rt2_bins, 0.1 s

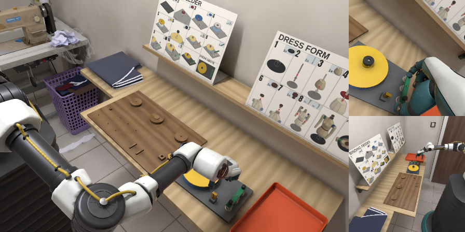R 444 -577 151, 6 0 -100, 100 -6 6, 43, tips 15 7 124, 15 86 125, 7 44 74, -10 40 66, -21 39 60. Base. Camera -122 -783 919, 60 45 -66, 65 -76 8

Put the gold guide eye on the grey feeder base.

1 128 128 128 128 128 128 140 128 128 128 128 128 128 128 128 128 128 128 128 128 128 128 128 128 128
